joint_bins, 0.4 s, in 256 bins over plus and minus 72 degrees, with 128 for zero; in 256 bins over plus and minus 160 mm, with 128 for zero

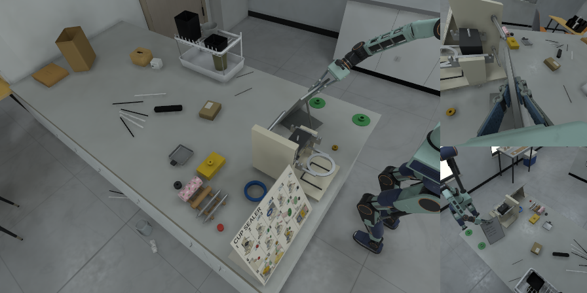R joints 25 36 21 99 60 47 30, 631 119 277, 35 73 -58, 89 -8 44, 14. Torso joints 371. Base. Camera 110 1146 1243, 51 -36 -78, -69 -72 -11

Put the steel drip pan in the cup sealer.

128 127 128 128 127 129 130 0 128 128 128 128
